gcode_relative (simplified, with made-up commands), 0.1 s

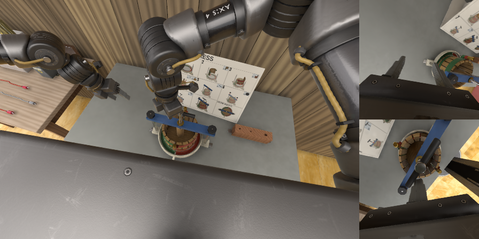R 359 90 1036, 1 -1 -100, -78 -62 0, 0. L 444 345 973, 20 -28 -94, -3 -96 28, 70. Base. Camera 112 11 1498, 45 8 -89, 17 -99 0

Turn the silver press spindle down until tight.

T1 G91 G1 X14.1 Y-5.7 Z-0.5
